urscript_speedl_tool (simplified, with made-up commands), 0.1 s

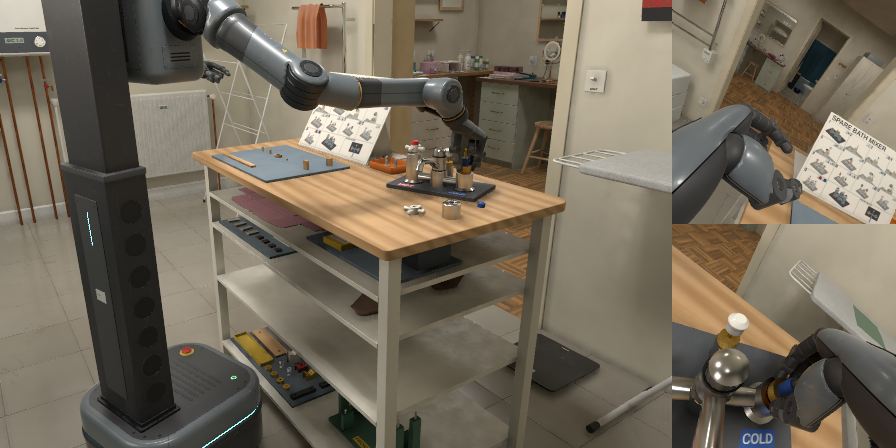R 337 357 1456, -1 100 -1, 86 2 52, 21, tips 14 27 123, 25 64 124, 6 65 124, -13 41 58. L -422 179 2136, 82 38 -42, -46 0 -89, 19, tips 17 -22 124, 26 -71 125, 6 -44 75, -13 -40 67. Base. Camera 1288, 0 34 94, 100 1 0

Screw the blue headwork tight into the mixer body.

right: speedl(in_tool([0.000, 0.000, 0.000, 0.00, -0.04, 0.73]), a=5)
right: rq_move(239)
right: set_thumb([0.000, 0.000, 0.000])
right: set_index([0.000, 0.000, 0.000])
right: set_middle([0.000, 0.000, 0.000])
right: set_ring([-0.001, 0.009, -0.008])
left: speedl(in_tool([0.000, 0.000, 0.000, 0.00, 0.00, 0.00]), a=5)
left: rq_move(204)
left: set_thumb([0.000, 0.000, 0.000])
left: set_index([0.000, 0.000, 0.000])
left: set_middle([0.000, 0.000, 0.000])
left: set_ring([0.000, 0.000, 0.000])
set_base([0.000, 0.000, 0.00])
